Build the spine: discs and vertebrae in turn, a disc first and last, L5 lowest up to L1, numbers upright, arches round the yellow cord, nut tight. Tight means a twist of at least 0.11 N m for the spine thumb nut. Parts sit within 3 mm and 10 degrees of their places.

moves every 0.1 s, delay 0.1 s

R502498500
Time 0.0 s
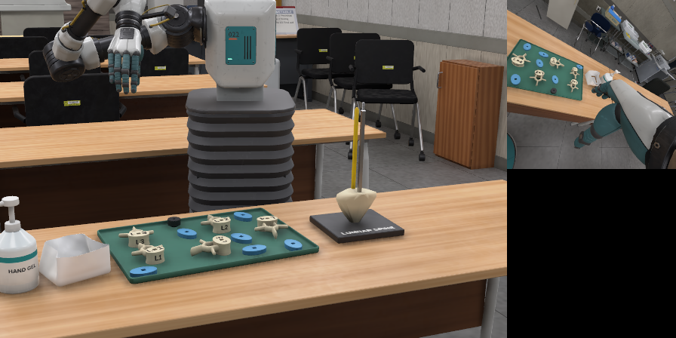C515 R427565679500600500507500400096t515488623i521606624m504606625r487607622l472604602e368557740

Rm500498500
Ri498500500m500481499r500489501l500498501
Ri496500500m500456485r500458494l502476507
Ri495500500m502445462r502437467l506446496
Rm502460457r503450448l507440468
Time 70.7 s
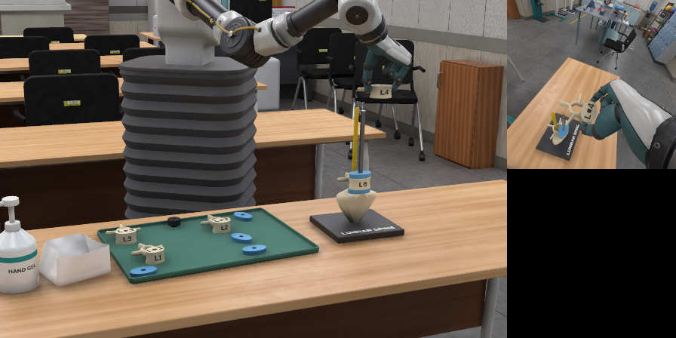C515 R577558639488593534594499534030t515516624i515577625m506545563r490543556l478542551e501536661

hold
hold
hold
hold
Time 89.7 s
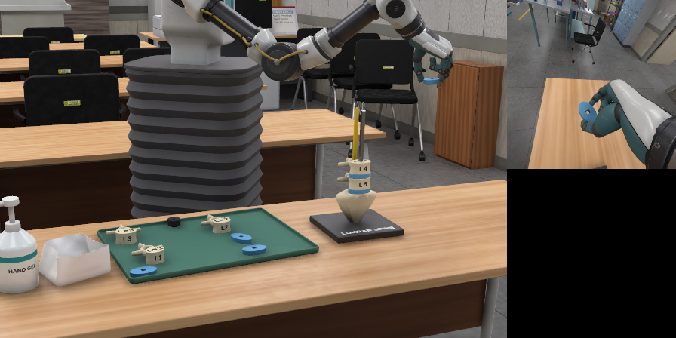C515 R605559676507593535599498485021t516521625i515571625m506544568r490541560l478540555e516552696

B510508424
B510508421
B509508423
B509507427
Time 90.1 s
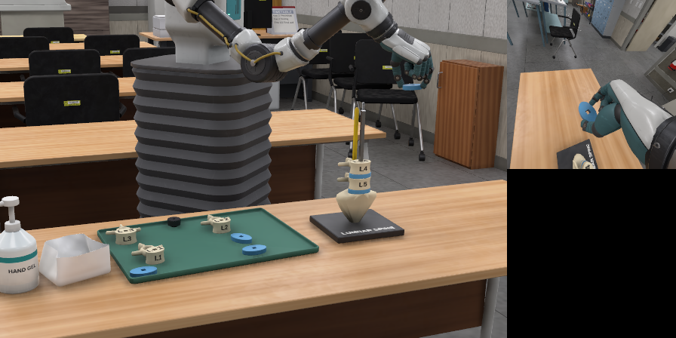C515 R586559649514593533593498464021t516521625i515571625m506544568r490541560l478540555e503552688

B508507436
B507506445
B505504458
B503502473
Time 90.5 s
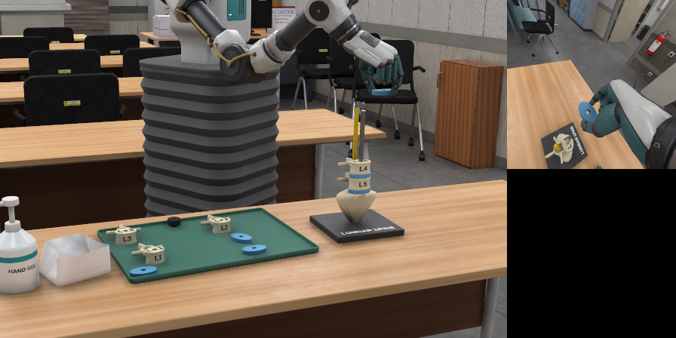C515 R568559633519593530586498450021t516521625i515571625m506544568r490541560l478540555e492552684

hold
hold
hold
hold
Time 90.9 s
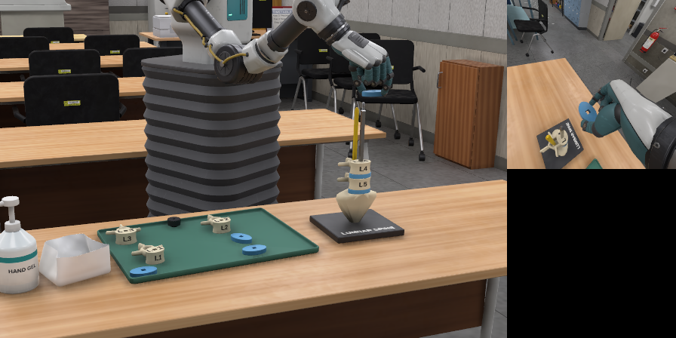C515 R565559631520593530585498448021t516521625i515571625m506544568r490541560l478540555e491552684

hold
hold
hold
hold
R498499506
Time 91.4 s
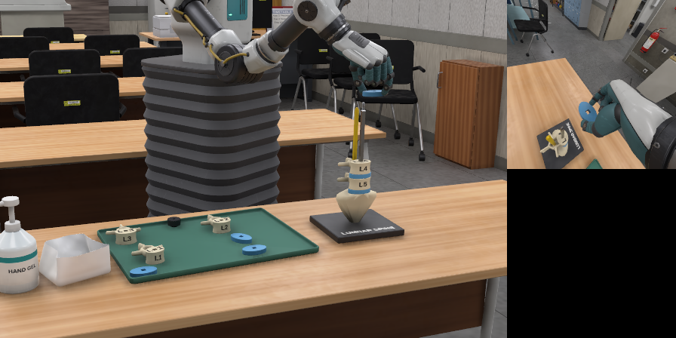C515 R566559631520593530585498448021t516521625i515571625m506544568r490541560l478540555e491552684

R497500512500501500500
R496502521500502500500
R495504526500503500500
R494505529500504500500
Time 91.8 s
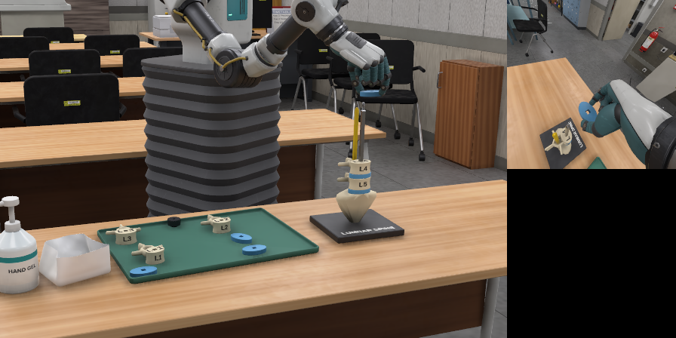C515 R564560637521593529584498446021t516521625i515571625m506544568r490541560l478540555e490557688

R494506528500504500500
R495506522
R497506515
R498505507
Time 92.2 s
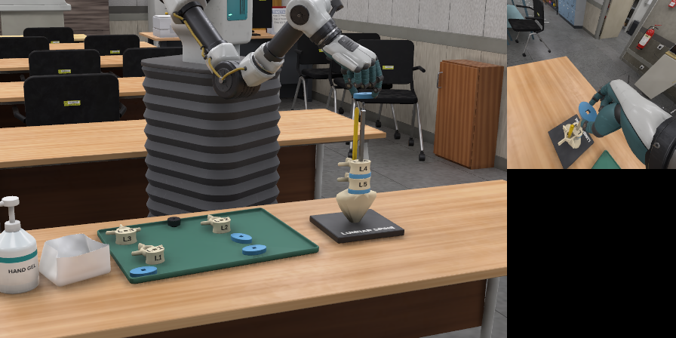C515 R562563645522593528582498443021t516521625i515571625m506544568r490541560l478540555e489563694

R499506503
R500506501t500505499
R500506501
R500507502
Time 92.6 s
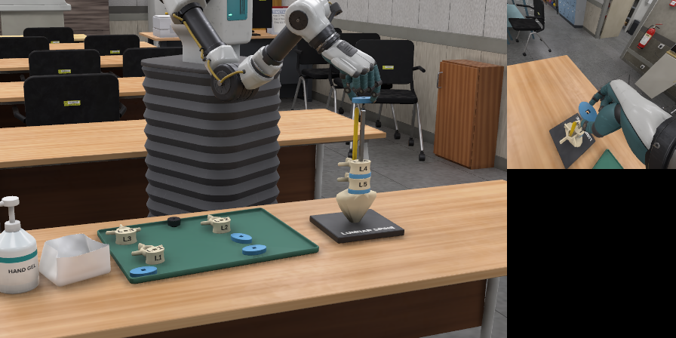C515 R562565645522593529582498443021t515522624i515571625m506544568r490541560l478540555e488565695

R500508502
R500509502
R500509501
R500508501
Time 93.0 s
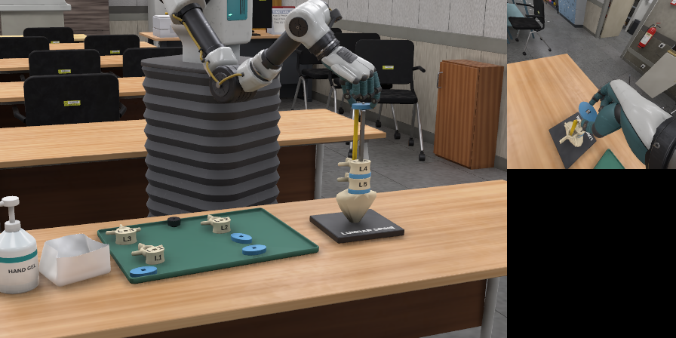C515 R562569645522593529582498443021t515522624i515571625m506544568r490541560l478540555e487566696

R500507501
R500504502
hold
hold
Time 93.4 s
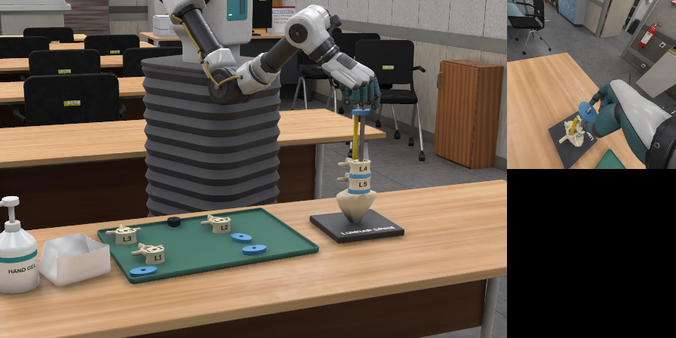C515 R562572645522593529582498443021t515522624i515571625m506544568r490541560l478540555e486567697

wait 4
R500498502
hold
hold
R500514502
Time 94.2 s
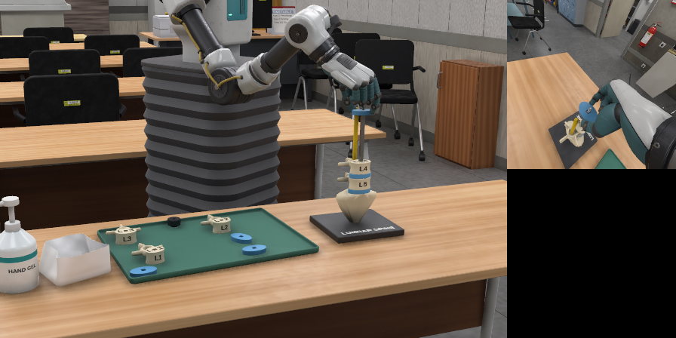C515 R562572645522593529582498443021t515522624i515571625m506544568r490541560l478540555e486567697

R500530502
R500545502
R500547501
R500545501
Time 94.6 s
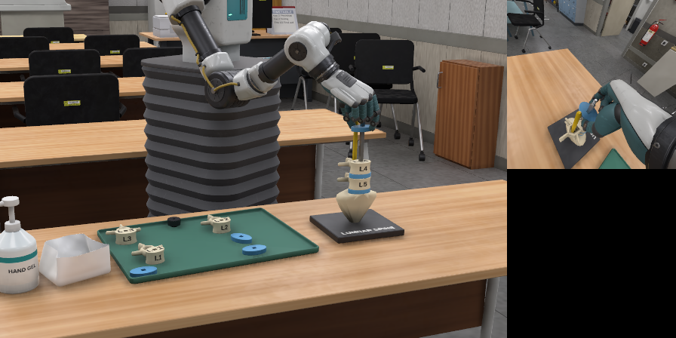C515 R562586645522593529582499443020t515522624i515571625m506544568r490541560l478540555e483571700

R500540501
R500528502
R500518502t500503500i500496500
R500508502t500501500i500499500
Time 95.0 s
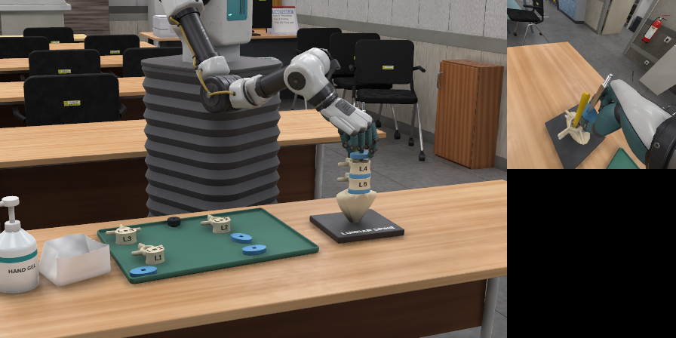C515 R562598645522593529582498443020t515522624i515571625m506544568r490541560l478540555e480574703

Rt500499500i500501500
Rt500497500i500503500
Rt500495500i500505500
Rt500494500i500506500m500500503r500500502l500500502
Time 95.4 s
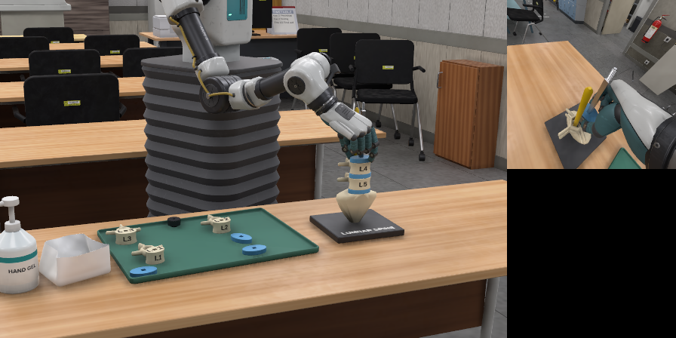C515 R562599645522593529582498443025t515519624i515575625m506544568r490541560l478540555e480574703

Rm500500505r500500503l501499503
Rm500500505r500500503
Rl501499503
Rm500500502r500500502l500500502
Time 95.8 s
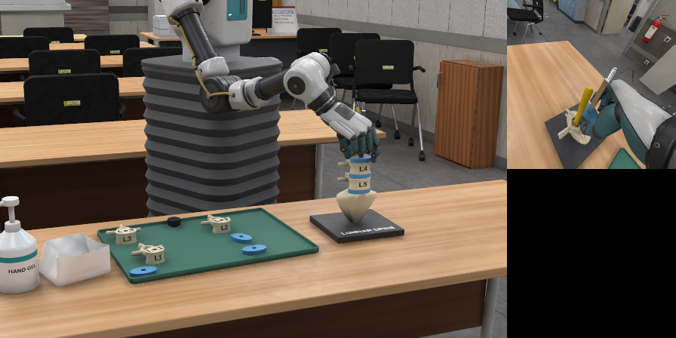C515 R562599645522593529582498443031t515515624i515579625m506543574r490541564l479539559e480574703

hold
Rl500500501
Rr500499501
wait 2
R499486500t500499500i500501500
R497472498t500498500
R495454494i500501500
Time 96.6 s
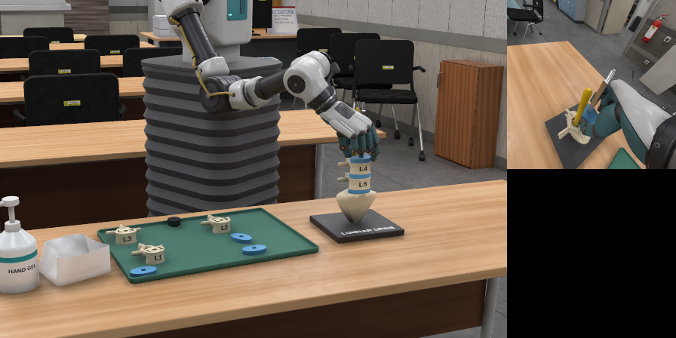C515 R562595645522593528582498443032t515514624i515579625m506543574r490540566l479539560e480573702

R492443491i500501500
R491431488
R488426486t500499500i500502500
R484431486501499500500
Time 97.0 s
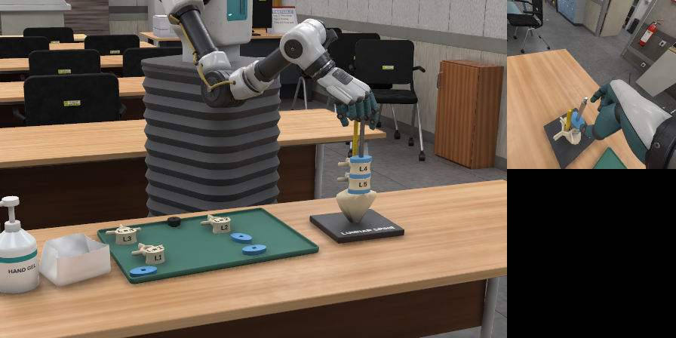C515 R559573640522593528582498443034t515513624i515581625m506543574r490540566l479539560e482567693

R476445485502497500500t500498500
R462483489505491500500
R449520493508486500500i500501500
R441547500510483500500
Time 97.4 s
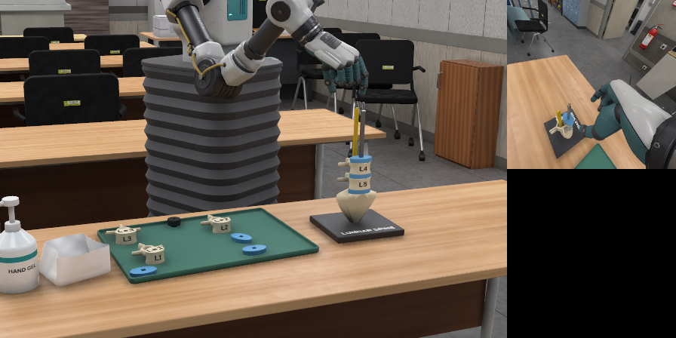C515 R546563636518592535587501451036t515511624i515582625m506543574r490540566l479539560e471562681

R441552506511484499500t500499500i500501500
R441552511512485498500
R441550515512487498500t500499500i500501500
R438547517513489497500
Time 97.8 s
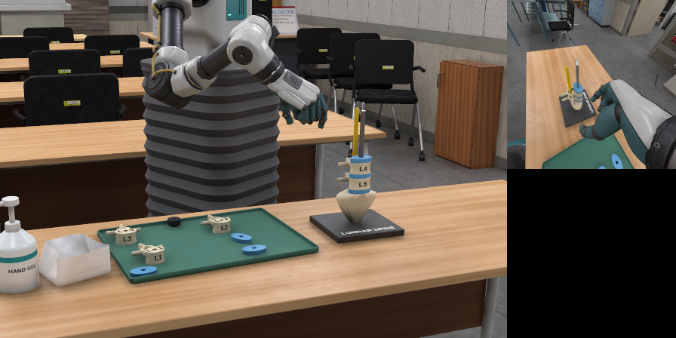C515 R524583638511585551595506469037t515511624i515583625m506543574r490540566l479539560e443564677

R436544518513491496500t500499500i500502500
R432540517513494494500t500499500
R430536515512497493500t500498500
R427531513511502492500
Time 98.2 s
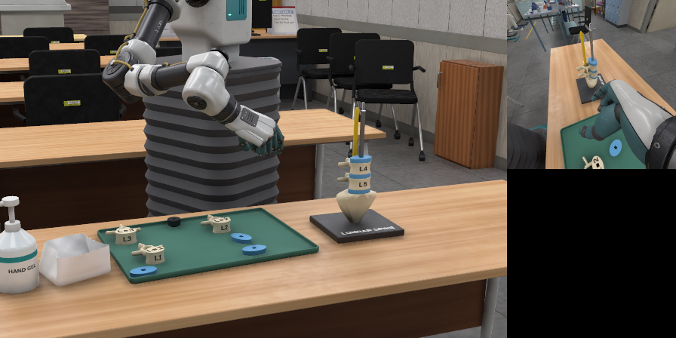C515 R499598644511575565598504479039t515510624i515584625m506543574r490540566l479539560e418557678

R425527509509506493500i500501500
R423522501505511494500t500499500
R423519493500515496500t500499500i500501500
R425517484495517500500
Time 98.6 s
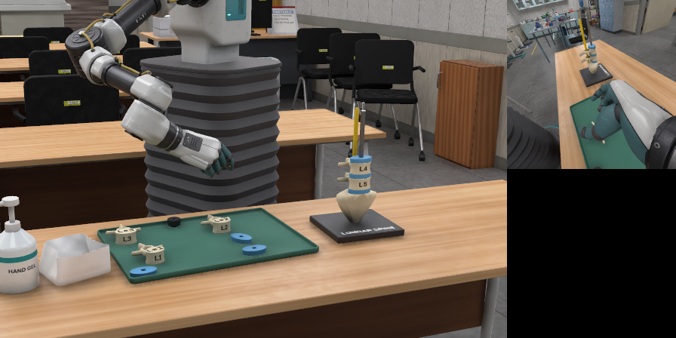C515 R471608644525569568594498467041t515508624i515585625m506543574r490540566l479539560e398539678

R428516477490518503500t500499500i500501500
R432515471486517507500t500499500
R434516467483516511500t500499500i500501500
R439516466482514513500
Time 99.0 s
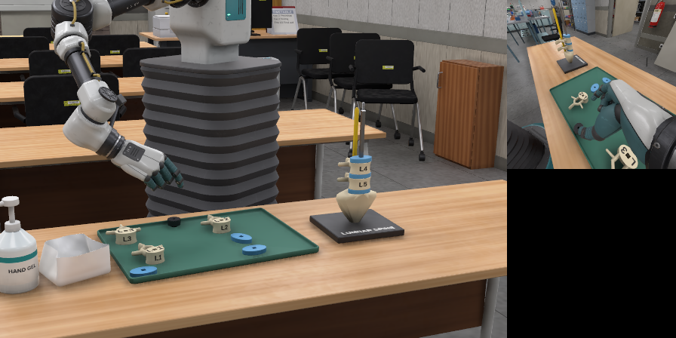C515 R445615632533581548585497447042t515507624i515586625m506543574r490540566l479539560e393523675

R444518468483511514500
R461520475486508512500
R480520483491505509500
R496513492
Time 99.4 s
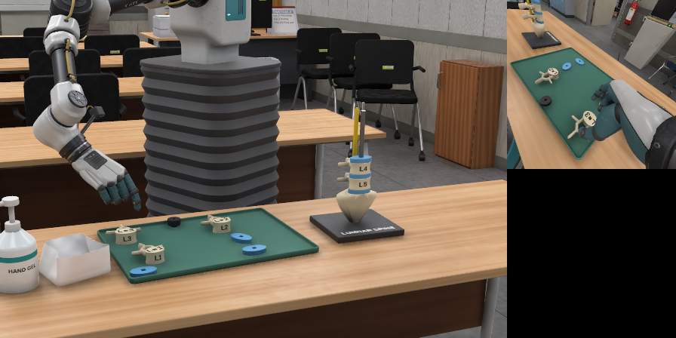C515 R429624620525592529578498438043t515507624i515586625m506543574r490540566l479539560e392524676

R501505498498501502500
R502499501
hold
hold
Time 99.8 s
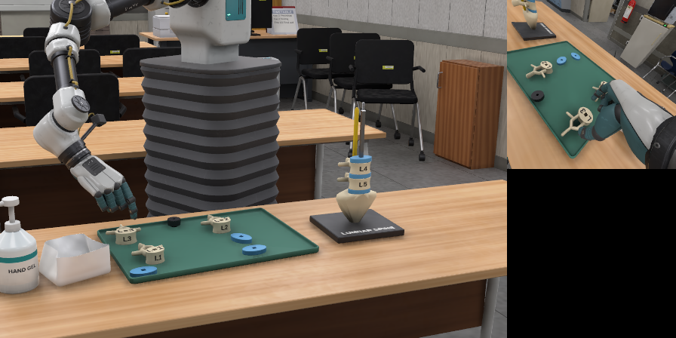C515 R428625619524593527578498437043t515507624i515586625m506543574r490540566l479539560e392527677

hold
hold
R502497502
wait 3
R500509502
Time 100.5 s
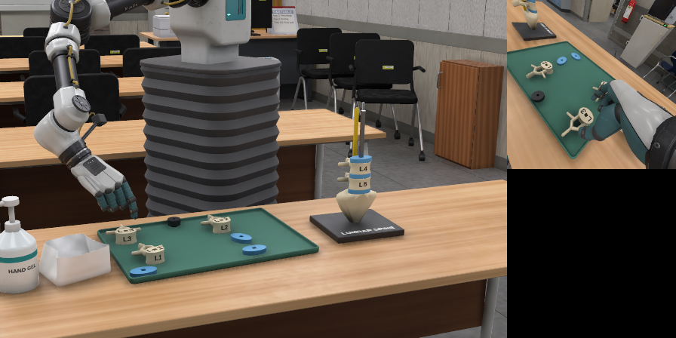C515 R429625619524593527578498437043t515507624i515586625m506543574r490540566l479539560e392526677

R500521503500501500500
R500528504
R501525502
R501520501
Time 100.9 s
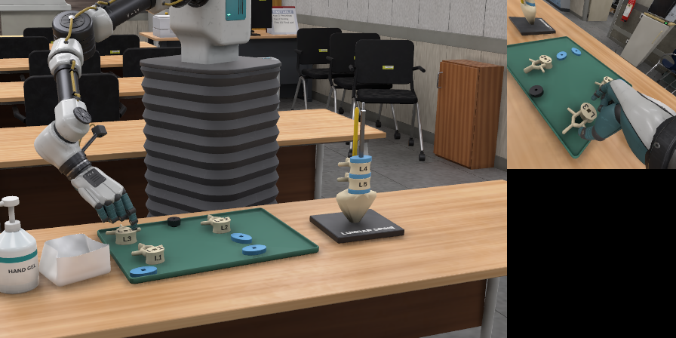C515 R428634620524593527577498436043t515507624i515586625m506543574r490540566l479539560e394539681

R501515502
R501508502
hold
hold
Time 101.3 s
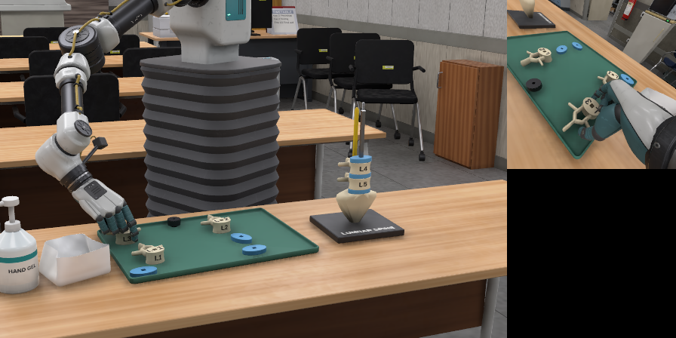C515 R429639620524593527577498436043t515507625i515586625m506543574r490540566l479539560e397544682

Rt500505500i500494500
Rt500511500i500488500
Rt500511500
Rt500499500i500499500
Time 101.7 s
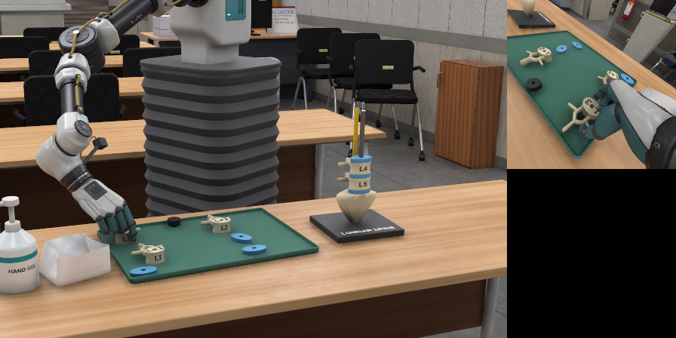C515 R428639620524593527577498436035t515512625i514581625m506543574r490540566l479539560e397544682

R501498501t500503500i501495500m500500499l500500499
Rt501508499i502491499m500500497r500500497l500500497
Rt501512499i502489499l501500497
Rm500500497r500500497
Rt501513499i501488499m500500497r500500497l501501497
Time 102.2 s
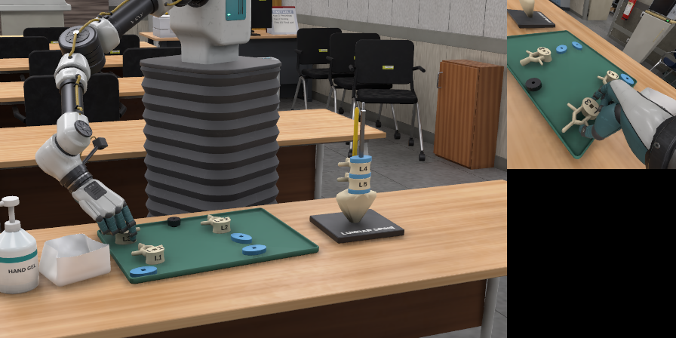C515 R428639620524593527577498436035t515512625i516580625m506543571r490540563l479539557e397544682

Rm500500497
Rm500500497r500500497l500500498
Rm500500497r500500497l500500498
R501490501
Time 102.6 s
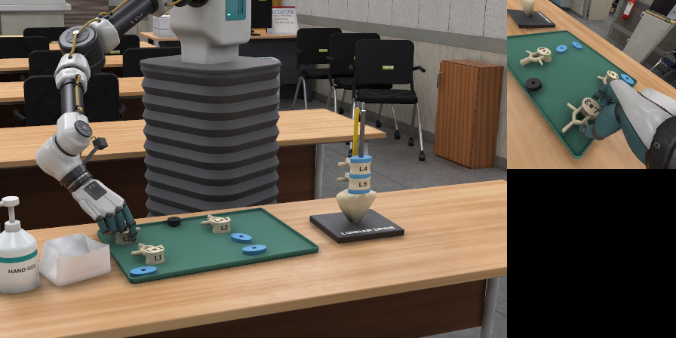C515 R428639620524593527577498436034t515512625i516579626m506544568r491540560l479540554e397544682

R501478501m500500497r500501498l500501498
R505465503501499499500
R512457508504497496500
R526457514508495493500m500501498r499501499l500501499
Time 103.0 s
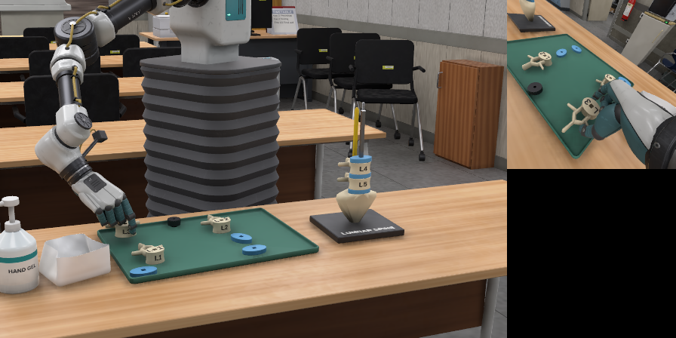C515 R429631620524593528578498437034t515512625i516579626m506544564r491541558l479541552e392532679

R543462521512492490500
R557468528516489489500
R563471532517487490500r500501499
R564472532516486494500
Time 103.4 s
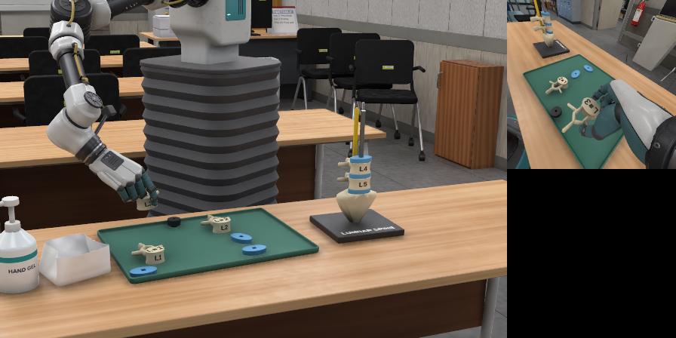C515 R445618629531584545584498446035t515512625i516579626m506545563r490542557l478542551e393526676

R564472531515485497500
R566470527512484501500
R567468522508485505500
R569465513502488509500
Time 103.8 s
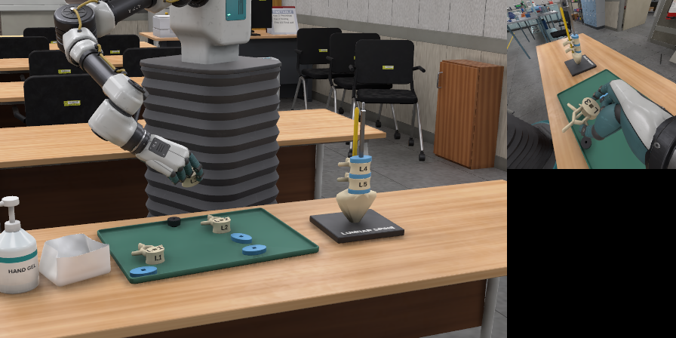C515 R468608641522573564593505463035t515512625i516579626m506545563r490542556l478542551e398536676

R569463504497493511500
R567461494491499512500
R564458487487506511500
R560454482485511509500
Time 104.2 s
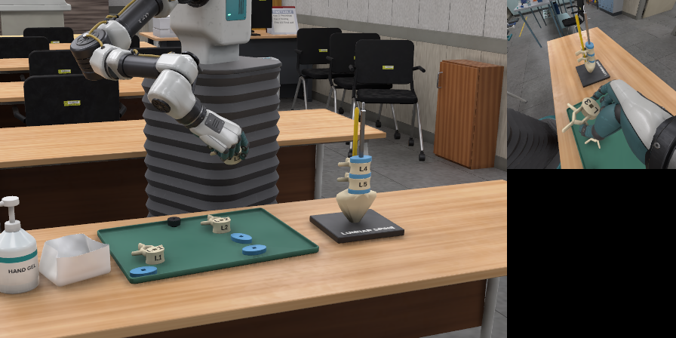C515 R493595642506578562594516471035t515512625i516579626m506545563r490542556l478542551e413551676

R556451480484516506500
R552449480485520503500
R549446482485523501500t502512499i500488499r500501500
R545445484486525498500
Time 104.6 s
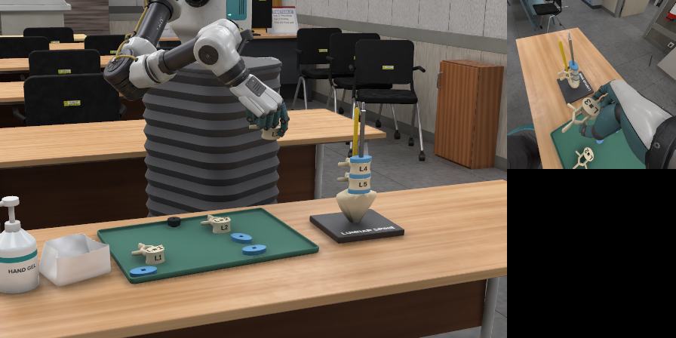C515 R514577635511589544585515449035t515512625i516579626m506545563r490542556l478542551e434561675

R541448488487527496500
R534457492489525495500
R526470497492520495500
R516483499495513497500
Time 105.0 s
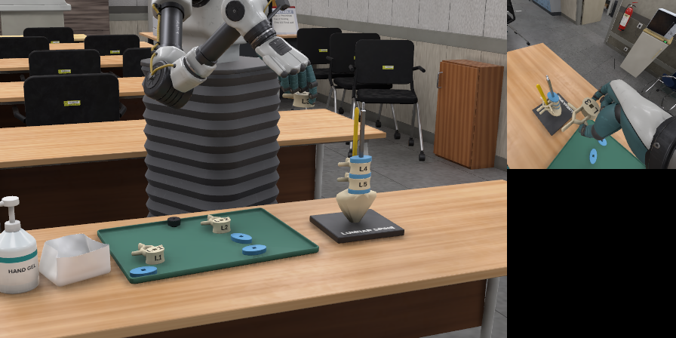C515 R529560630527593524564502423035t516512625i514579626m506545563r490543556l478542551e456566680

hold
hold
R499499501
hold
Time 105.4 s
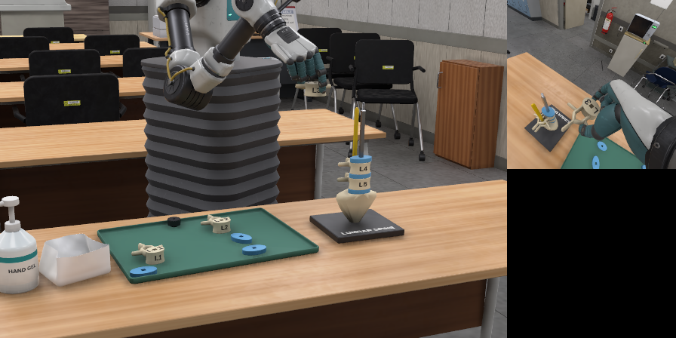C515 R532557629530593519558498418035t516512625i514579626m506545563r490543556l478542551e460566682

hold
hold
Rt500512498
R500499501
hold
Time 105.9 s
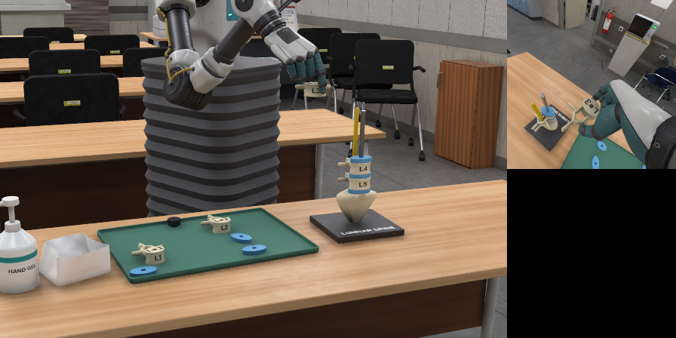C515 R532557629530593519558498418035t516512624i514579626m506545563r490543556l478542551e460566682

hold
hold
R500498502 B500499501
B501495510
Rt499512499 B503487527
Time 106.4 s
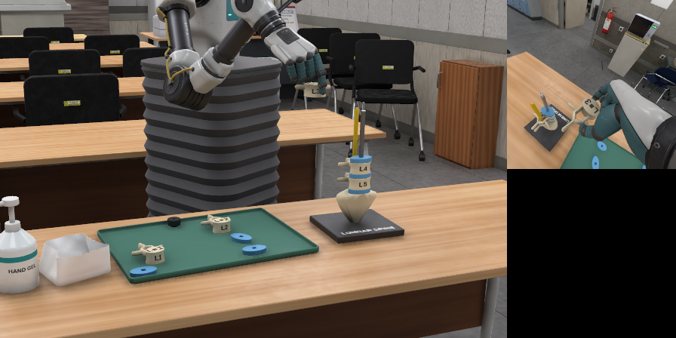C515 R532557629530593519558498419035t516512624i514579626m506545563r490543556l478542551e460567681

B505478546
B507472559
B508469564
B508470561
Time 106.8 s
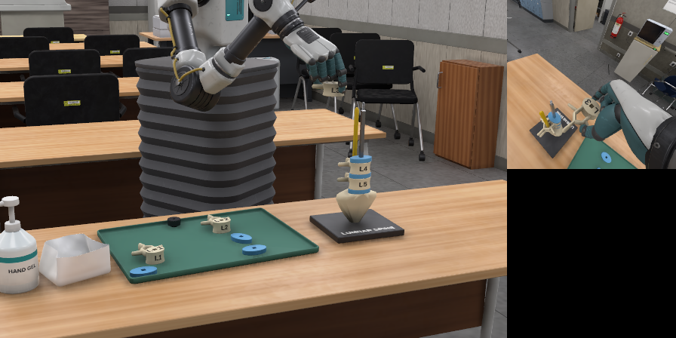C515 R547557630527593523568498427035t515512624i514579626m506545563r490543556l478542551e469566670

B506475552
B504483537
B502492517
hold
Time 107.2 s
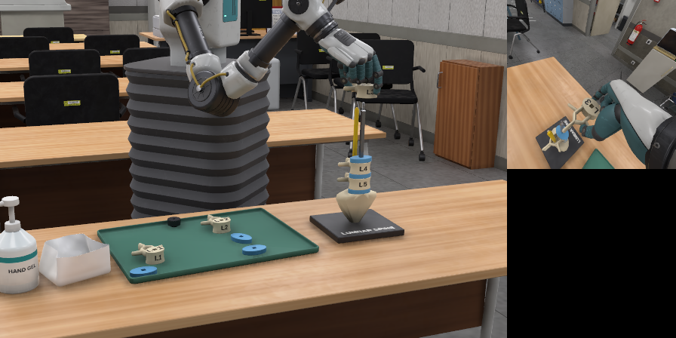C515 R562558632524593527577498437035t514512624i514579626m506545563r490543556l478542551e479567664

hold
hold
hold
hold
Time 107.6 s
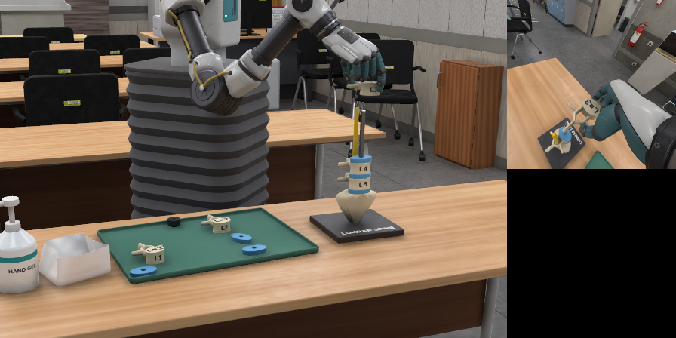C515 R562557633524593526577498437035t514512624i514579626m506545563r490543556l478542551e478567664

hold
hold
hold
R499499507
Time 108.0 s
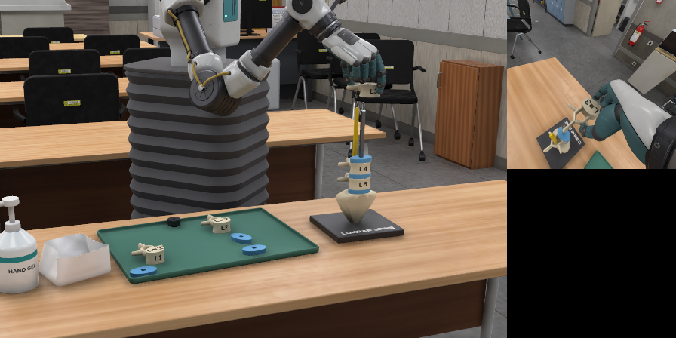C515 R562558632524593527577498437035t514512624i514579626m506545563r490543556l478542551e478567664

R499500512
R498502520500501500500
R498503527
R498505530t502512499i502487498
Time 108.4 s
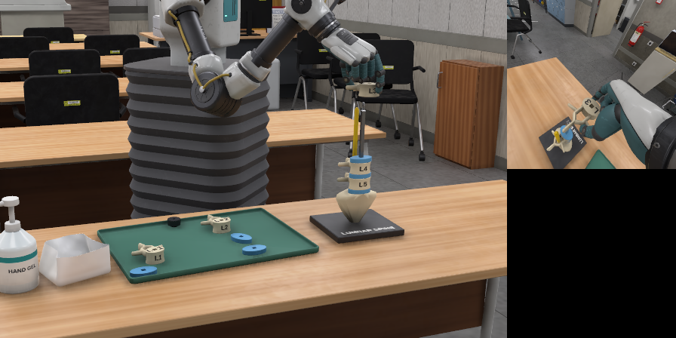C515 R561558637524593526577498436035t514512624i514579626m506545563r490543556l478542551e479570669

R498505529500501500500
R498506522
R499505515
R500506508
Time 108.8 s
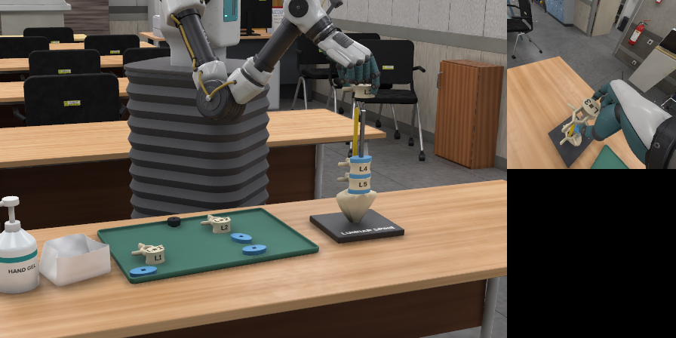C515 R560561646525593526576498435035t516512624i515579625m506545563r490543556l478542551e481574677

R500505504
R500506502
R499506501
R499507501
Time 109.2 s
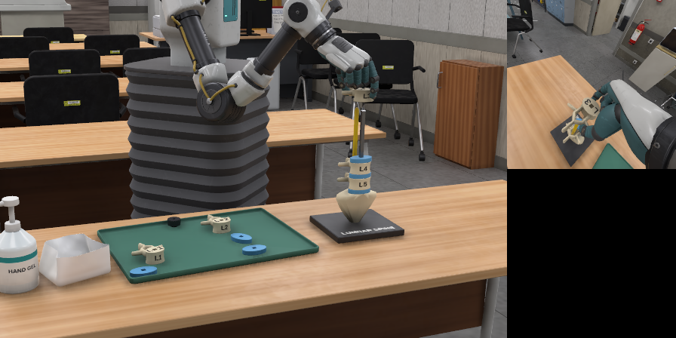C515 R560564647525593526576498435035t516512624i515579625m506545563r490543556l478542551e480575679

R499508501
R500509502
R500509502
R500508502
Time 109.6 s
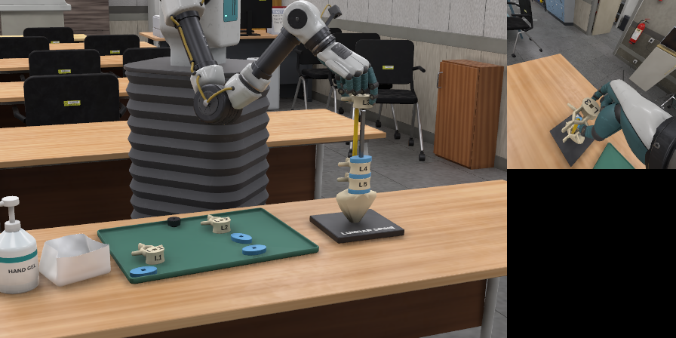C515 R560567647525593526576498435035t516512624i515579625m506545563r490543556l478542551e478577680

R500507501
R500505501
R500501502
hold
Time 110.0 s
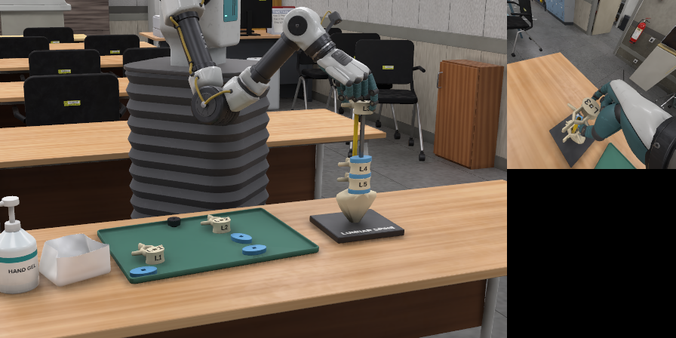C515 R560570647525593526576498435035t515512624i515579625m506545563r490543556l478542551e476578681

hold
hold
hold
R499497502
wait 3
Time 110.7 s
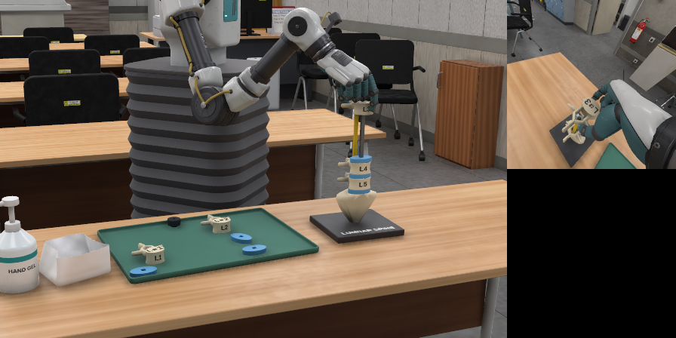C515 R560570647525593526576498435035t515512624i515579625m506545563r490543556l478542551e476578681

R499512502
R499527502
R499541502
R499545502
R499543502
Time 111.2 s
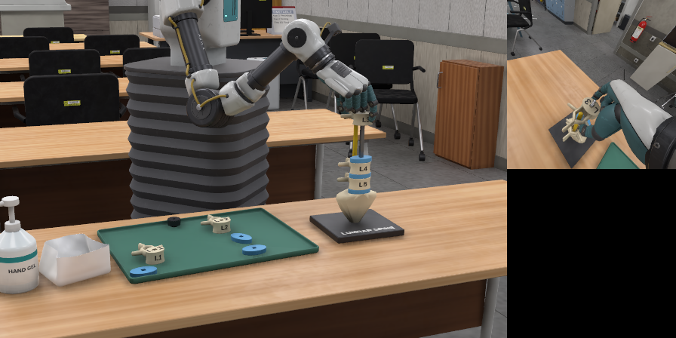C515 R560581647525593526576498435035t515512624i515580625m506545563r490543556l478542551e471581685

R499537502
R500526502
R500517502t501509500i501490499
R500508502t500503500i500497500
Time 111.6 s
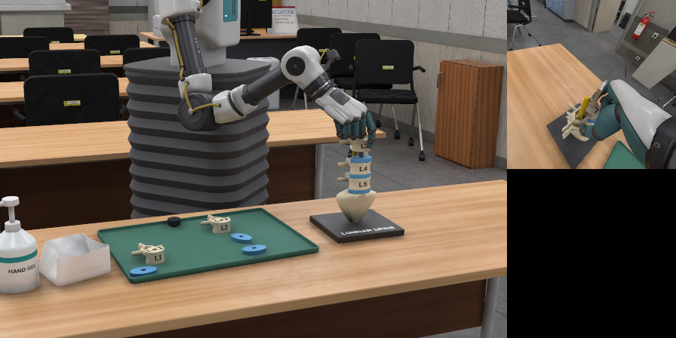C515 R560593647525593526576498435035t515512624i515580625m506545563r490543556l478542551e467583688

R499503502t500499500i500501500
Rt500497500i500503500
Rt500495500i500504500
Rt500493500i500507500m500499505r500499502l500499501
